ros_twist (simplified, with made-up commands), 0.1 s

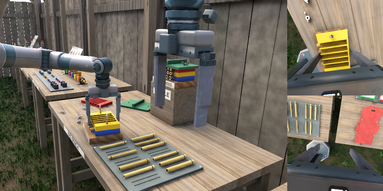R 482 -361 321, 0 0 -100, 0 -100 0, 128. L 561 277 58, 0 0 -100, 99 -17 0, 126. Base. Camera 159 -754 495, 49 82 -28, 86 -51 2

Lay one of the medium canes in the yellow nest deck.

right_twist: {linear: {x: 0.000, y: 0.000, z: 0.000}, angular: {x: 0.00, y: 0.00, z: 0.00}}
right_gripper: {position: 0.128}
left_twist: {linear: {x: 0.001, y: -0.004, z: 0.079}, angular: {x: 0.00, y: 0.00, z: 0.00}}
left_gripper: {position: 0.126}
cmd_vel: {linear: {x: 0.000, y: 0.000}, angular: {z: 0.00}}
